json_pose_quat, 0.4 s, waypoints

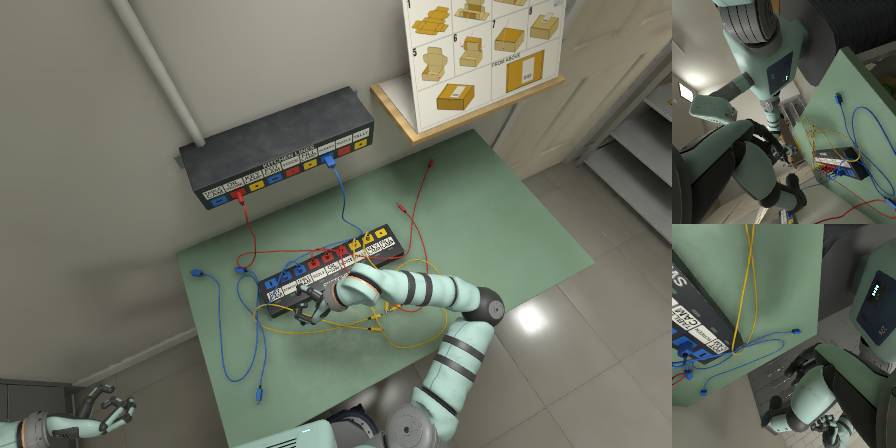R 491 -120 1024, 73 62 -29, -63 45 -63, 19, tips 14 18 91, 14 61 92, 5 36 62. L 455 251 1076, 56 -66 -50, 77 64 0, 21, tips 13 -16 90, 14 -63 92, 6 -37 63. Base. Camera 247 -141 1806, 43 -18 -88, -43 -90 -3
{"right": {"position": [0.491, -0.120, 1.024], "rotation": [0.594, -0.525, 0.609, -0.006], "gripper": 0.019, "thumb": [0.014, 0.018, 0.091], "index": [0.014, 0.061, 0.092], "middle": [0.005, 0.036, 0.062]}, "left": {"position": [0.455, 0.251, 1.076], "rotation": [0.452, 0.367, 0.785, -0.210], "gripper": 0.021, "thumb": [0.013, -0.016, 0.090], "index": [0.014, -0.063, 0.092], "middle": [0.006, -0.037, 0.063]}, "base": [0.000, 0.000, 0.000]}

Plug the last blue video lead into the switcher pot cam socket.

{"right": {"position": [0.545, -0.056, 0.997], "rotation": [0.561, -0.700, 0.426, -0.117], "thumb": [0.013, 0.017, 0.091], "index": [0.013, 0.062, 0.092], "middle": [0.005, 0.037, 0.062]}, "left": {"index": [0.013, -0.062, 0.091]}}
